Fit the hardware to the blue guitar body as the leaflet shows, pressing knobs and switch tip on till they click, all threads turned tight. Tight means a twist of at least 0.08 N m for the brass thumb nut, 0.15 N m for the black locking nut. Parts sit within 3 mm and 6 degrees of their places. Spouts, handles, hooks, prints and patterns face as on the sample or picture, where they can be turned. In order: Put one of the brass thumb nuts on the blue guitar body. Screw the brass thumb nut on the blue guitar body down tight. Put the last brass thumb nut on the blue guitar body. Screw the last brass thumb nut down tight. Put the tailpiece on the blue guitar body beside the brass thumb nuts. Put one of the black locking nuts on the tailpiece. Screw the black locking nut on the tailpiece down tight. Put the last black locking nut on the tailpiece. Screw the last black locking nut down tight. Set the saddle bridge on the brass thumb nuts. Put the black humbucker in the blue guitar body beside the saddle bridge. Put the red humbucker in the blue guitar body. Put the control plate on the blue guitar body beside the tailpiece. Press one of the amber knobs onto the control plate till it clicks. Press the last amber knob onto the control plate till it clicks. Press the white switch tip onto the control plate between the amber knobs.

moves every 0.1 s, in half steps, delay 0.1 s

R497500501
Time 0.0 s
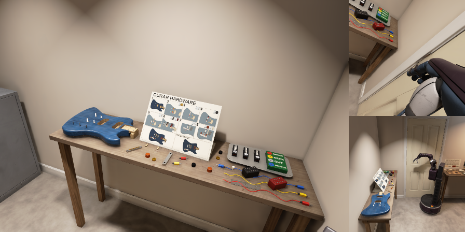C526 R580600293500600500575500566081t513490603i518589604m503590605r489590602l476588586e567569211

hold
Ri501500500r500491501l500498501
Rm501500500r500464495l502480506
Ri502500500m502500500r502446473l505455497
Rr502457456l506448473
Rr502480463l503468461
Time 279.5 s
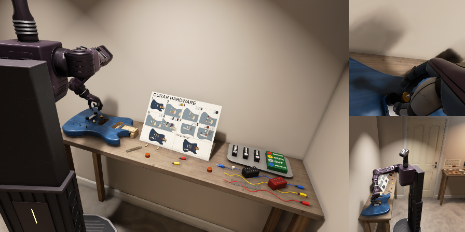C526 R377640537500600500590500543023t513522604i520558605m505558605r492534555l482533550e403552515

R542490463500462500500t500499500i501500500m500499500r500500501l500500501
R542498463500460500500
R543500464500458500500i500501501
R543500464500458500500e556488496
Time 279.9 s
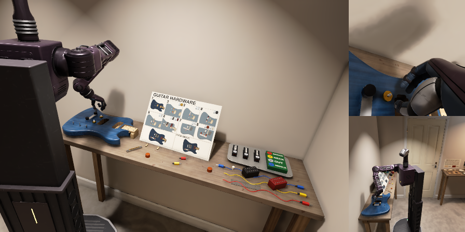C526 R386637530500600500574500567022t513523604i520557605m505556605r492534556l482533550e414544515

R544500462500460500500e560498493
R542500463500460500500e560498491
R536500467500450500500e572508485
R519498480500428500500e600522473
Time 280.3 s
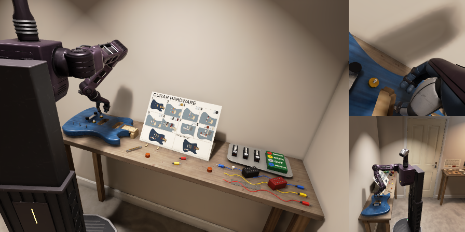C526 R395638523499600500551500586022t513522604i520557606m505557605r492534556l482533550e426544513

R506498492500408500500
R499500497500396500500
R496500498500394500500
R496500498500394500500
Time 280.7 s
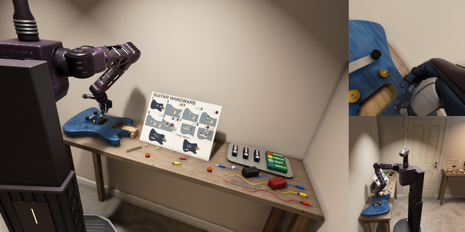C526 R395638521500600499487501599022t513522604i520557606m505557605r492534556l482533550e445544506

R500498500502394501500
R502498501502394501500
R499498502502404501500e555512458
R497498501502432501500
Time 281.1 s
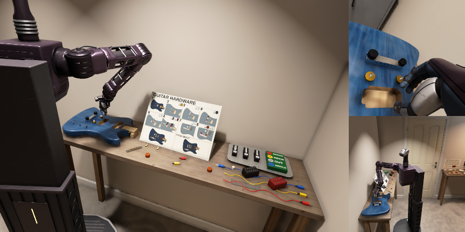C526 R396638521501600500431501573022t513522604i520557606m505557605r492534556l482533550e455544499

R497498503501458503500e520512484
R497498501500468500500
R497500501500472500500
R498500499500470500500e486482512
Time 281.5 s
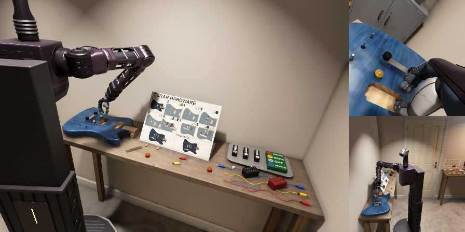C526 R396637522500600500412500547022t513522604i520557606m505557605r492534556l482533550e458544496

R499500497500472500500e487490510
R498498499500480500500e491494507
hold
hold
